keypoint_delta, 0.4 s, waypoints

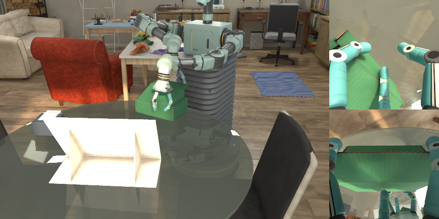R 27 628 1739, -8 99 -12, 47 -7 -88, 142, tips 0 -82 146, 73 40 147, -71 41 147. L -43 681 1522, -18 96 -21, -51 -27 -81, 53, tips 0 35 146, 30 -17 147, -30 -17 146. Base. Camera 762, -1 41 91, 100 2 0

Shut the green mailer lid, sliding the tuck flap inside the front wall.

R495508494479505465481477469t500501500i497502500m500500500 L500500500498499497503501504t500500500i500499500m499498501 B500500500
